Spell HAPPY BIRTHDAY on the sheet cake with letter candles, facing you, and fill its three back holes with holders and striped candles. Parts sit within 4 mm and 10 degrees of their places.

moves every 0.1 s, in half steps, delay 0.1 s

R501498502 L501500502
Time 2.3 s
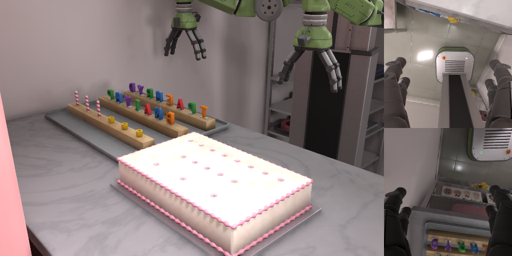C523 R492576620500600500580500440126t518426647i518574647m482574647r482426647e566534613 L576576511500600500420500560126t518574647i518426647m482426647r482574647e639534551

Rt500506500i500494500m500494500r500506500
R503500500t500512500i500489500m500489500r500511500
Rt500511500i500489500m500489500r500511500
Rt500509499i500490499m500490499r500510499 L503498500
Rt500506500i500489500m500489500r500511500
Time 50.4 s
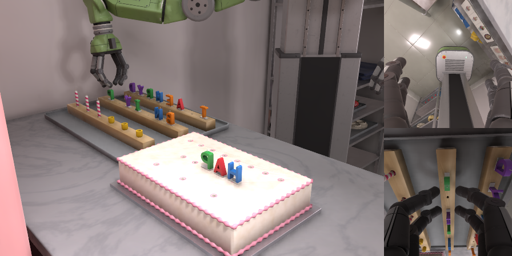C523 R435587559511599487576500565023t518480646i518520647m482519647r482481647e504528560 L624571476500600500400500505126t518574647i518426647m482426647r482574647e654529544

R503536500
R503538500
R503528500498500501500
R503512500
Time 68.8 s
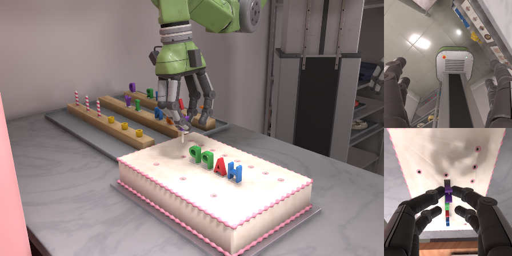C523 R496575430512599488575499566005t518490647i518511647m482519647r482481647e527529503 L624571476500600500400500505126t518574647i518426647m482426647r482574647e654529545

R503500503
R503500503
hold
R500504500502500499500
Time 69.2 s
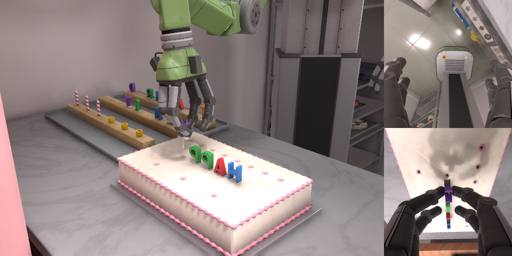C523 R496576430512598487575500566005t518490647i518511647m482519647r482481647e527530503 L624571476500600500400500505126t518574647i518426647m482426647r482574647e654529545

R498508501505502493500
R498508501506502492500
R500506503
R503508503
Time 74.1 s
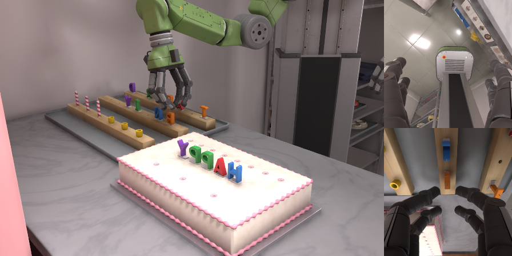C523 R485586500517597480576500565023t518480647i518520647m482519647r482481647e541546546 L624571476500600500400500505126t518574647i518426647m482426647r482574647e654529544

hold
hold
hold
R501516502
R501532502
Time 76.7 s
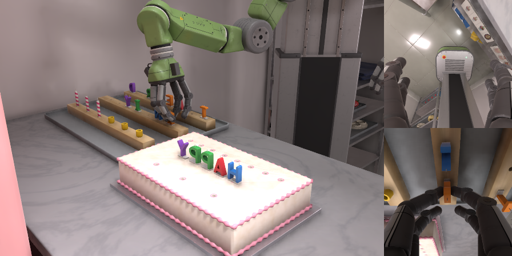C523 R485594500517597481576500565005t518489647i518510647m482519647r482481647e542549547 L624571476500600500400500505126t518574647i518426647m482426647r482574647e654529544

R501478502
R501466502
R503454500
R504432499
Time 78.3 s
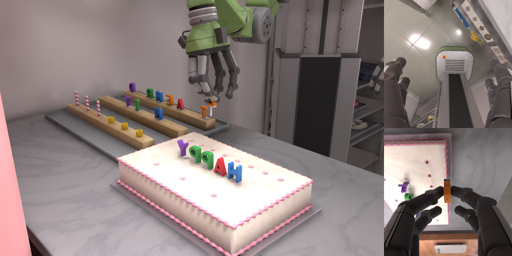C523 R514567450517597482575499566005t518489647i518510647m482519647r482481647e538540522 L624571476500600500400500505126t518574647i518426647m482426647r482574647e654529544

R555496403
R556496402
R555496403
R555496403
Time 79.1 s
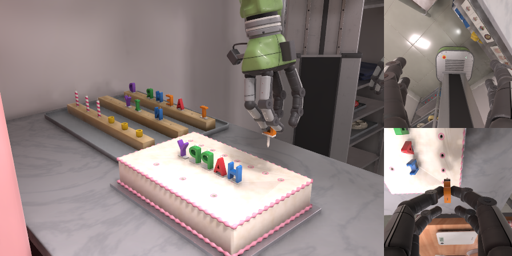C523 R537569409517597482575499566005t518489647i518510647m482519647r482481647e543528493 L624571476500600500400500505126t518574647i518426647m482426647r482574647e654529545

R517544470
R506532492
R500510500
hold
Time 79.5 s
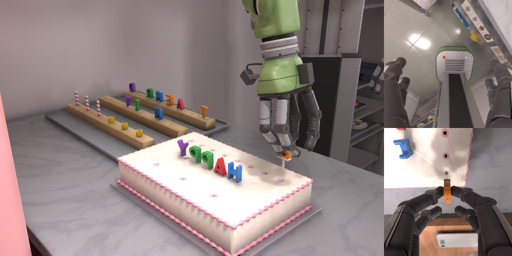C523 R540575405517597481575500566005t518489647i518510647m482519647r482481647e544527491 L624571476500600500400500505126t518574647i518426647m482426647r482574647e654529545

R500500503497500500500
Re498476501
hold
R498498501
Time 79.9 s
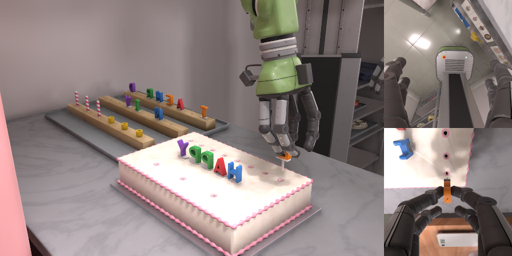C523 R539576405517597480575500566005t518489647i518510647m482519647r482481647e544527492 L624571476500600500400500505126t518574647i518426647m482426647r482574647e654529545

hold
R500500503500502500500
R501504504498506501500
R501508504498510504500
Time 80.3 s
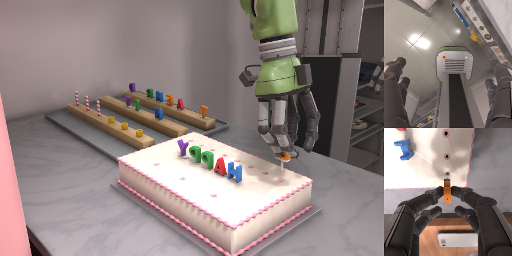C523 R539576405516597480577501564005t518489647i518510647m482519647r482481647e544528492 L624571476500600500400500505126t518574647i518426647m482426647r482574647e654529545

R500510503
R501510502
R501510502500502500500
R501510502
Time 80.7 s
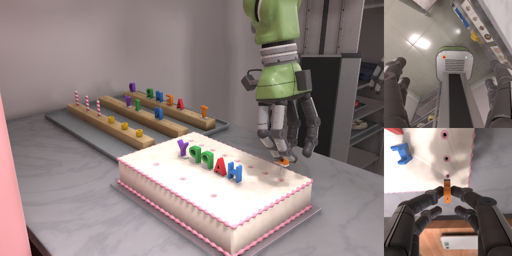C523 R539579405514597479579502561005t518489647i518510647m482519647r482481647e545529493 L624571476500600500400500505126t518574647i518426647m482426647r482574647e654529545

R500510503
R500510503
R501510504
R501510502
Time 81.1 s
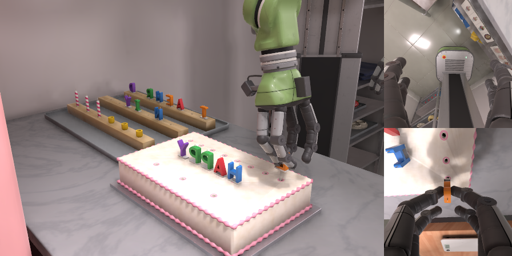C523 R539581405514597479579502561005t518489647i518510647m482519647r482481647e545530493 L624571476500600500400500505126t518574647i518426647m482426647r482574647e654529545

R501510502
R501508502
R501510504
R500510503
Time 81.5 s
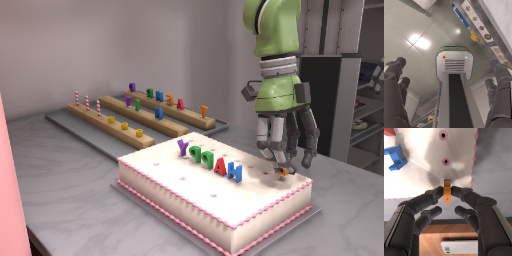C523 R539584405514597479579502561005t518489647i518510647m482519647r482481647e545530494 L624571476500600500400500505126t518574647i518426647m482426647r482574647e654529545

R500510503
R501508502
hold
hold
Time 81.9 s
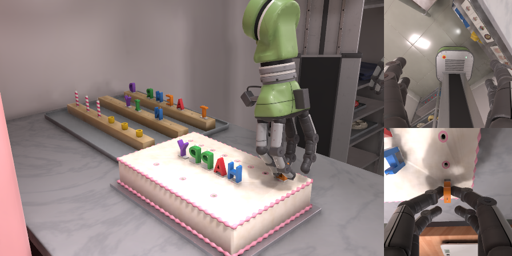C523 R539586405514597479579502561005t518489647i518510647m482519647r482481647e545530494 L624571476500600500400500505126t518574647i518426647m482426647r482574647e654529545

hold
hold
hold
R501498504
hold
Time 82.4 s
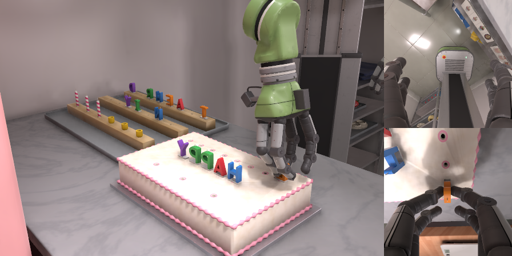C523 R539586405514597479579502561005t518489647i518510647m482519647r482481647e545530494 L624571476500600500400500505126t518574647i518426647m482426647r482574647e654529545

R500498503
hold
hold
Rt500488500i500508500
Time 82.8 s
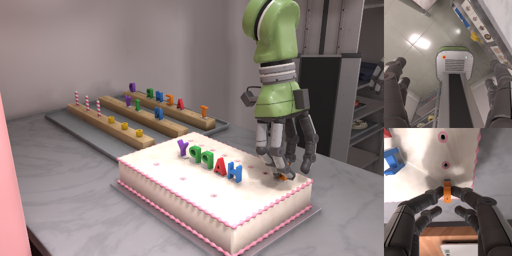C523 R539586405514597479579502561005t518489647i518510647m482519647r482481647e545530494 L624571476500600500400500505126t518574647i518426647m482426647r482574647e654529545

Rt500490498i500506499
Rt500491497i500506499
Rt500494499i500508500
Rt500499501i500505500
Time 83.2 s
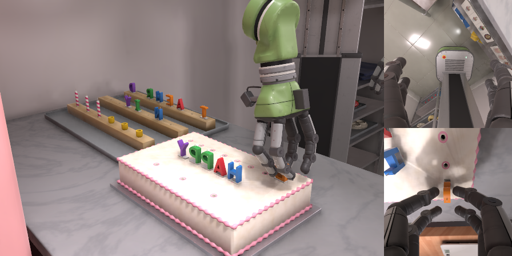C523 R539586405514597479579502561023t518478645i518517646m482519647r482481647e545530494 L624571476500600500400500505126t518574647i518426647m482426647r482574647e654529545

Rt500502502
hold
hold
Rt500501500
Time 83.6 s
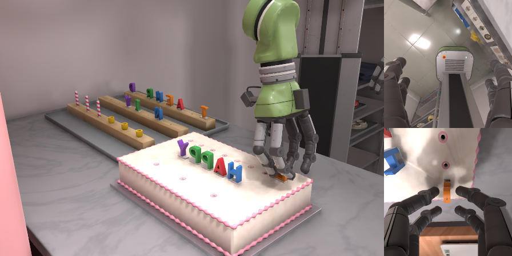C523 R539586405514597479579502561024t518480646i518520646m482519647r482481647e545530494 L624571476500600500400500505126t518574647i518426647m482426647r482574647e654529545

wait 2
R499468506
R494442515
R474448544
R456470575501498502500
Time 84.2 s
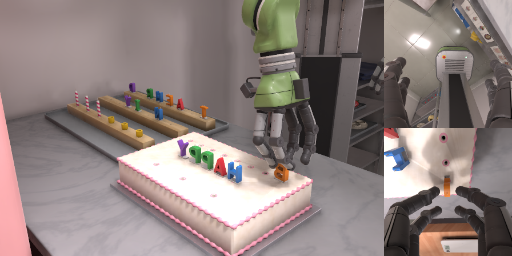C523 R538578407514597478579502561024t518480646i518520646m482519647r482481647e544532497 L624571476500600500400500505126t518574647i518426647m482426647r482574647e654529545

R444486593503498500500
R441494598
R441500598503498500500
R442500597504498502500
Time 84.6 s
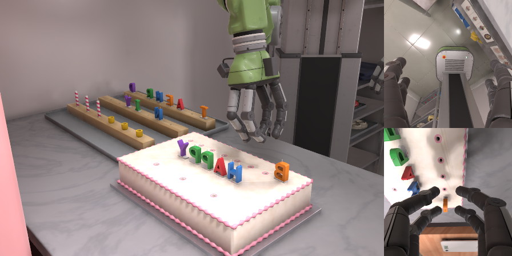C523 R526576426514597479579502562024t518480646i518520646m482519647r482481647e541540510 L624571476500600500400500505126t518574647i518426647m482426647r482574647e654529545

R442500597
R444500598506498501500
R444500598
R441500598
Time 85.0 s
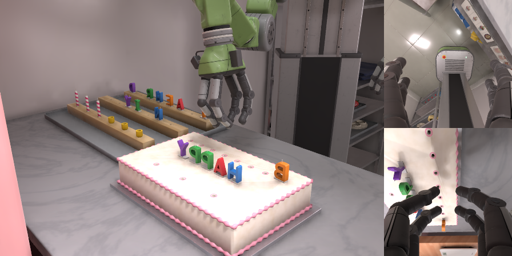C523 R513576446514597481578502563024t518480646i518520646m482519647r482481647e539544522 L624571476500600500400500505126t518574647i518426647m482426647r482574647e654529544

R441500598
R441502598504498502500
R444502598
R444502598504498502500
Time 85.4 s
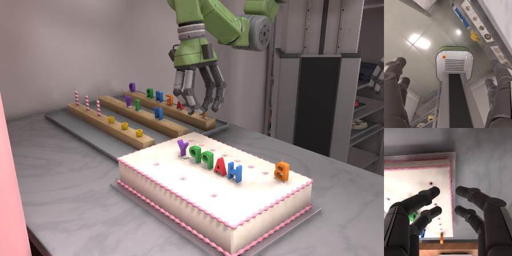C523 R500576466513597482578501563024t518480646i518520646m482519647r482481647e538545533 L624571476500600500400500505126t518574647i518426647m482426647r482574647e654529544

R444504598
R441506598504500502500
R441506598
R442508599504498502500
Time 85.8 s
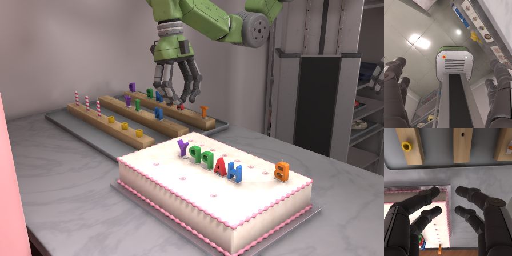C523 R487578486513598483577501563024t518480646i518520646m482519647r482481647e537543540 L624571476500600500400500505126t518574647i518426647m482426647r482574647e654529544

R444508598
R444508598
R444508598504498502500
R444508598
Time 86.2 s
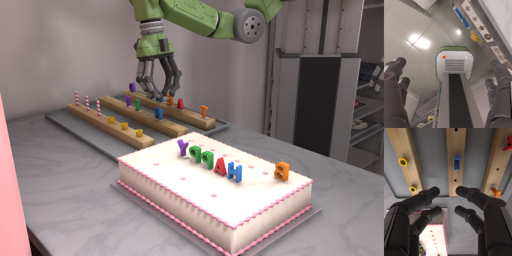C523 R475580506513598484577501564024t518480646i518520646m482519647r482481647e534541545 L624571476500600500400500505126t518574647i518426647m482426647r482574647e654529544

R442508597
R444512593503500503500
R459524570
R477534545
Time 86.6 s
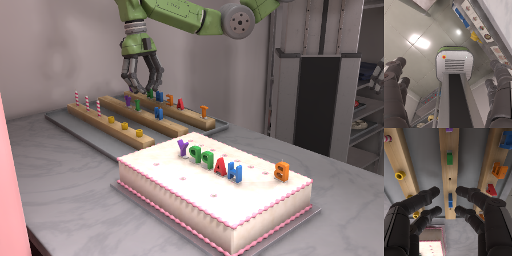C523 R462582526512598485576500565024t518480646i518520646m482519647r482481647e528540549 L624571476500600500400500505126t518574647i518426647m482426647r482574647e654529544

R491524520
hold
hold
hold
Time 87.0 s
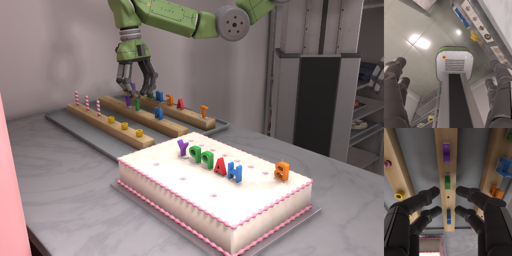C523 R460587529512598486576500565024t518480646i518520646m482519647r482481647e527541550 L624571476500600500400500505126t518574647i518426647m482426647r482574647e654529544

hold
hold
R501512502
R503524503
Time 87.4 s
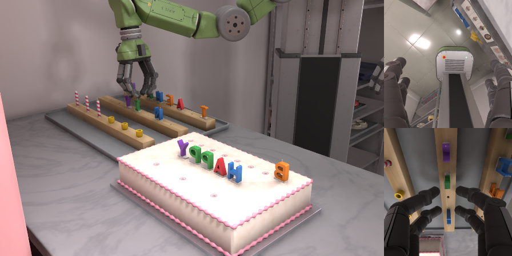C523 R460587529511598486576500565024t518480646i518520646m482519647r482481647e527541550 L624571476500600500400500505126t518574647i518426647m482426647r482574647e654529544

R503526503
R501520502
R503512500
hold
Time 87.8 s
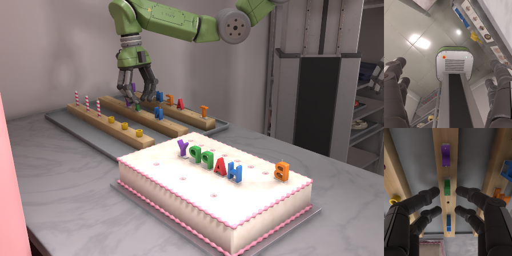C523 R460592529512598486576500565024t518480646i518520646m482519647r482481647e528543550 L624571476500600500400500505126t518574647i518426647m482426647r482574647e654529544

hold
hold
Rt500510500i500493501
hold
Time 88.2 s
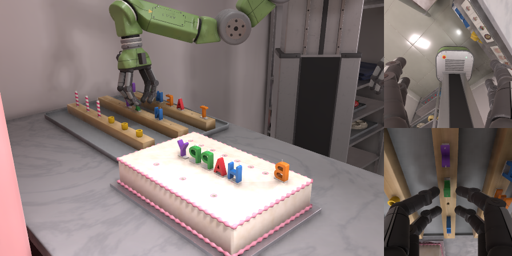C523 R460592529511598486576500565021t518482647i518519647m482519647r482481647e528543550 L624571476500600500400500505126t518574647i518426647m482426647r482574647e654529544

Ri500492500
Ri500494499
Ri500495499
Rt500502500i500492499
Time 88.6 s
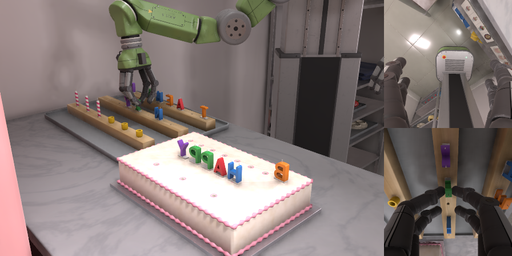C523 R460592529511598486576500565008t518489647i518512647m482519647r482481647e528543550 L624571476500600500400500505126t518574647i518426647m482426647r482574647e654529544

Rt500504500i500491499
Rt500506499i500490498
Rt500507498i500489496
Rt500509496
Rt500510495i500491496
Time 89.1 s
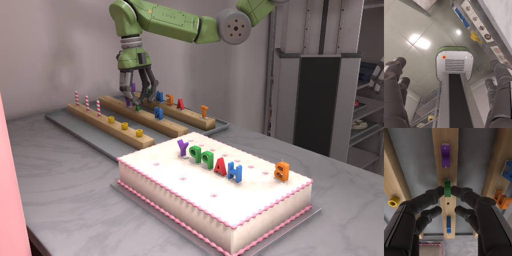C523 R460592529511598486576500565006t518489648i518510648m482519647r482481647e528543550 L624571476500600500400500505126t518574647i518426647m482426647r482574647e654529544

hold
hold
hold
R503500500
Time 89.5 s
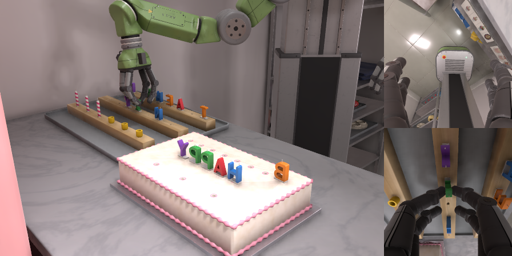C523 R460592529511598486576500565005t518491647i518512648m482519647r482481647e528543550 L624571476500600500400500505126t518574647i518426647m482426647r482574647e654529544

hold
hold
R504490502
R504478502
R501466502
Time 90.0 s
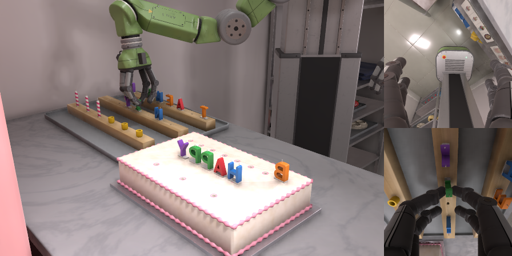C523 R460591529511598486576500565005t518491646i518512648m482519647r482481647e528543550 L624571476500600500400500505126t518574647i518426647m482426647r482574647e654529544

R501454502
R503434500
R506418492
R523424465502498499500
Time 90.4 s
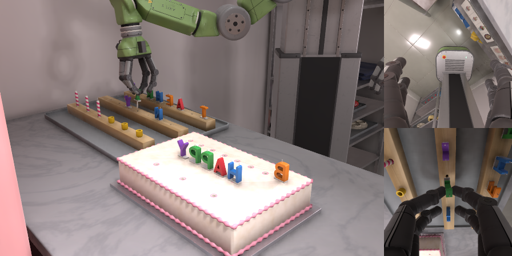C523 R460580529511598486576501565005t518491646i518512648m482519647r482481647e527536550 L624571476500600500400500505126t518574647i518426647m482426647r482574647e654529544

R542444437
R552466418
R556480410
R557484406
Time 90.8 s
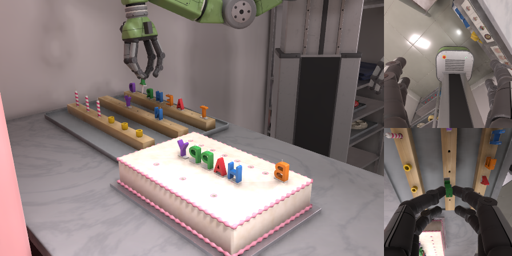C523 R469570515511599487576500565005t518491646i518512648m482519647r482481647e532531546 L624571476500600500400500505126t518574647i518426647m482426647r482574647e654529544

R559484408
R557486409
R557488409
R557490409
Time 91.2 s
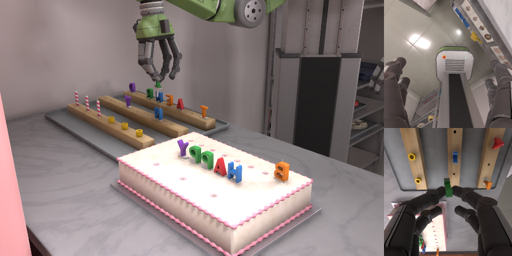C523 R481567495511599488576500565005t518491646i518512648m482519647r482481647e536531541 L624571476500600500400500505126t518574647i518426647m482426647r482574647e654529544

R557490409
R559494408
R559496408
R557496409
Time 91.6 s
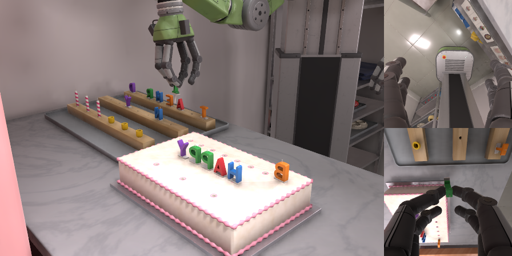C523 R494566476511599488576499565005t518491646i518512648m482519647r482481647e537533533 L624571476500600500400500505126t518574647i518426647m482426647r482574647e654529544

R558496411
R557496409
R557498409
R557498409
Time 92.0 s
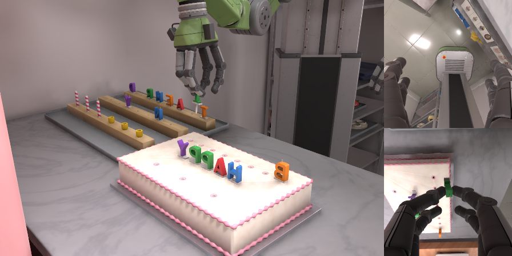C523 R506565456511599488576499565005t518491646i518512648m482519647r482481647e537535521 L624571476500600500400500505126t518574647i518426647m482426647r482574647e654529544

R557496409
R556496410
R556496410
R557496409
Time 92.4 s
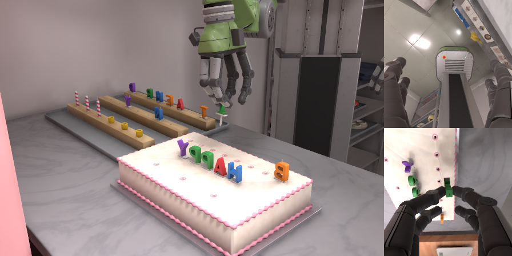C523 R518566436512599488576499565005t518491646i518512648m482519647r482481647e539533507 L624571476500600500400500505126t518574647i518426647m482426647r482574647e654529545

R556498410
R554506412
R550518420
R535534445
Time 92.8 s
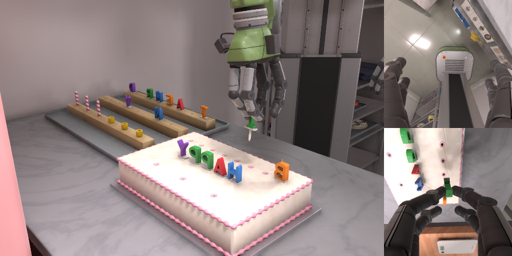C523 R530567417512599488576499566005t518491646i518512648m482519647r482481647e542527494 L624571476500600500400500505126t518574647i518426647m482426647r482574647e654529545

R518542472
R505530493
R498510501
hold
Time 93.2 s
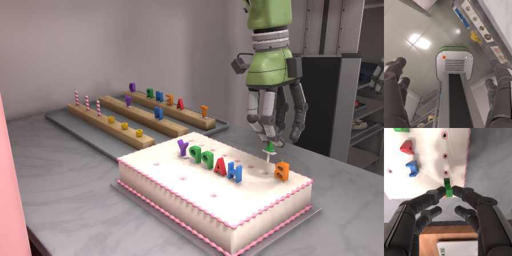C523 R534574411512599488576499565005t518491646i518512648m482519647r482481647e543527493 L624571476500600500400500505126t518574647i518426647m482426647r482574647e654529545

hold
hold
hold
hold
